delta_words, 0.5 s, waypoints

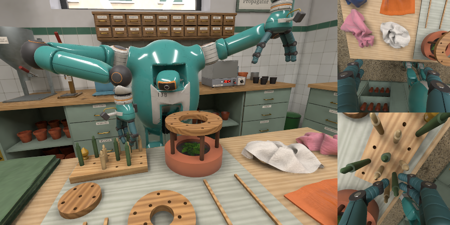R -160 272 535, -1 100 3, -68 -3 73, 19, tips 0 -18 145, 12 17 146, -12 17 147. L 380 3 611, 0 100 0, -98 0 -19, 126, tips 0 75 145, 12 -74 147, -12 -74 147. Base. Camera 1160, -1 30 95, 100 4 0

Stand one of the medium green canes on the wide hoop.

R down 1 near 1 tipaway 0 close 9t500504500i500496500m500495500 L right 0 B500500500
